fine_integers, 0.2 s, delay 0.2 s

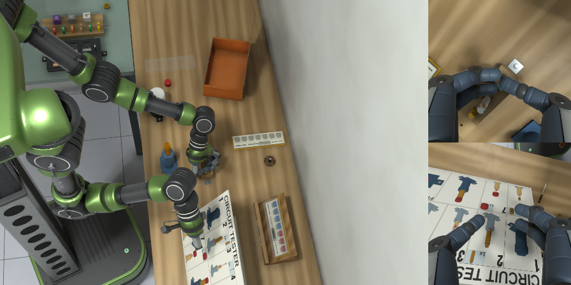R 321 -431 1097, 0 0 -100, 5 100 0, 42, tips 0 -30 145, 12 29 147, -12 29 146. L 511 -196 908, 25 -24 -94, -94 -30 -17, 0, tips 0 9 129, 12 -7 130, -12 -10 132. Camera 96 -885 2705, 24 38 -89, 89 -46 4
32060,-43123,109747,-806,-31385,-29,4179,0,-2992,14537,1152,2911,14698,-1151,2884,14642,51117,-19634,90802,24375,-18282,5399,0,0,879,12935,1151,-657,13005,-1152,-963,13161

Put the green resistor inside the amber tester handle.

32047,-43119,109746,-807,-31382,-31,4172,0,-2998,14532,1151,2963,14689,-1151,2838,14633,49799,-20282,95690,22931,-17511,8305,0,0,726,12900,1151,-679,12961,-1152,-529,12938
